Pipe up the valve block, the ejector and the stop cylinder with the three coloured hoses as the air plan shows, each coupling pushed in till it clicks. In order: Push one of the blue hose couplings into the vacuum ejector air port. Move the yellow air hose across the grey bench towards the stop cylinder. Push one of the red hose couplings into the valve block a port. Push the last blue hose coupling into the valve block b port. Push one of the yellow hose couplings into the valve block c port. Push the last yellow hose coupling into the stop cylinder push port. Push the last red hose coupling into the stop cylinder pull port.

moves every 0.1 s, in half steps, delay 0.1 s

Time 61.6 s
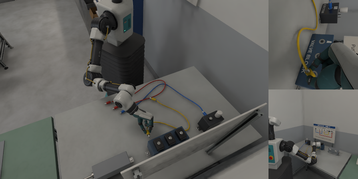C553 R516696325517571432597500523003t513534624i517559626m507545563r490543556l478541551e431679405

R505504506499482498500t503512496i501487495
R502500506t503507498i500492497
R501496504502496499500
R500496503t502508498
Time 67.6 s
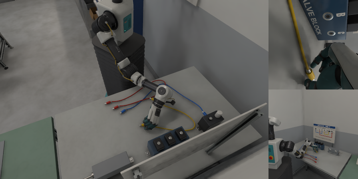C553 R514707339437577490510495401015t513525624i516568625m506544574r490540565l479539560e488685425

hold
R497506502t504499501
Rt504505500i500495500
Rt503505500
Rt503506500i500495500
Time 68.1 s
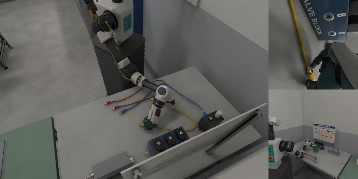C553 R514708339437577490510495401014t512526624i515567626m506544574r490540565l479539560e488685425

Ri500493500
R497504502t504505500i501493500
R498498504t503505500i501492499
R496492505t503505500i501490499
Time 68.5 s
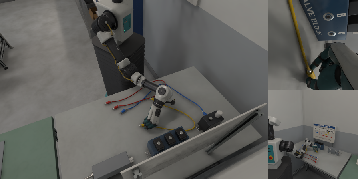C553 R514708339437577489510494401008t512530624i515564627m506543574r490540565l479539560e488685425

R498478504t502505500
R500464503t502504499i501494498
R500454503t501512496i502489495m500500497r500501498l500500498
R498458504t501514495i502488495r500500497l501500497
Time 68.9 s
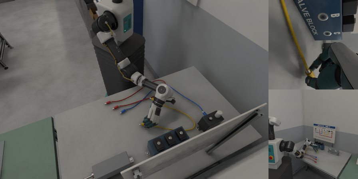C553 R513703339437577490510495401005t514532625i516558626m506544574r490540565l479539560e488684424

R500472503t501509497i501493498m500500497
Ri501493498m500500497r500500497l501501497
Rm500500497r500500497
Rm500500497l500500498
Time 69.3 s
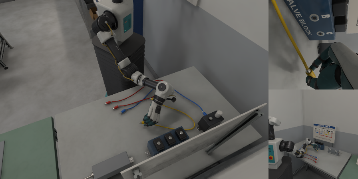C553 R513699339437577490510495401004t514533624i516559626m506544570r491540562l479540556e489683424

Rm500500497r499500497l500500498
R499492498500496500500
R497484487501486502500m500500497l500501498
R494476476501476502500m500500497r500501499l500501498
R494468466501468502500
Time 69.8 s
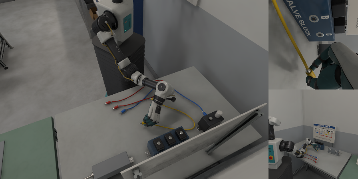C553 R513699338437577489512495401004t514533624i516559626m506544567r490540559l479540554e488683423

R493464462501462502500
R493464462502460503500i502491497m500501499r500501499
R491466466504458502500t501510497i502489496m500501499
R493468468504458502500t501512496i502487495m500501499r500501499l500501499
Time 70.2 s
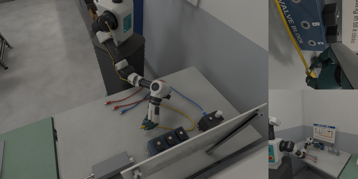C553 R512692329440576474538498407004t514533624i516559626m506544564r490541558l478541552e483684419

R494470472501458502500t501514496i502486495m500500499r500501499
R493476475501458502500t501516495i502485495
R492482483501458502500t502518494i503484494
R491488489500458500500
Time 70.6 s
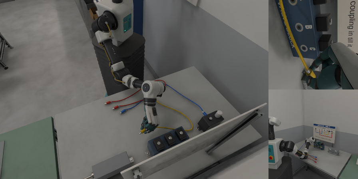C553 R511687322449575459563500423004t513533624i516558626m506545563r490542556l478542551e475684414

R494494495500458500500
R494500499498458501500i502483493
R498504504497458500500
R502508509497458500500
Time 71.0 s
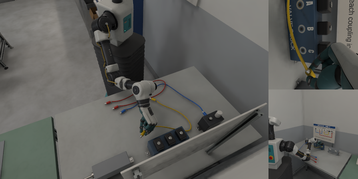C553 R511686319462575445583501445003t513533624i517558626m506545563r490542556l478542551e463685411

R504508512497458500500
R504510515499458498500
R505512516499458498500
R507514515499458498500
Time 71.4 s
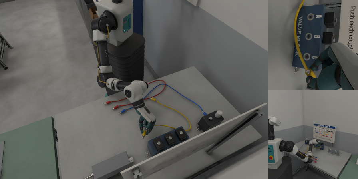C553 R512689321481574435596500472003t513533624i516558625m506545563r490542556l478542551e450686410

R508514514499458498500
R508514514498458501500
R508516514498458501500
R509518511499458498500
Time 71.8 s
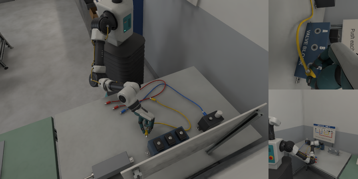C553 R514692323500573431600500501003t513533624i516558625m506545563r490542556l478542551e438683407

R507516509499462498500
R505514509500466500500
R505510509500470500500t503514496i502486495
R504506505499478498500t503513496i502488496
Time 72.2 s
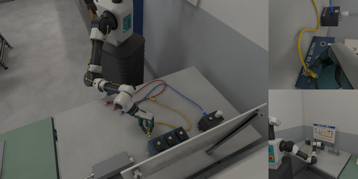C553 R517697325519572433596501528003t513533624i516558625m506545563r490542556l478542551e432679405

R504502505500486497500t502507498i501493498
hold
hold
hold
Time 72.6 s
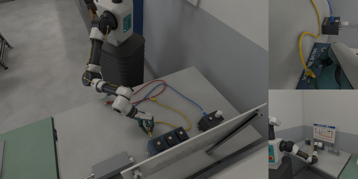C553 R518698326527572436592500538004t514533624i516559626m506545563r490542556l478542551e431677403

hold
hold
hold
hold
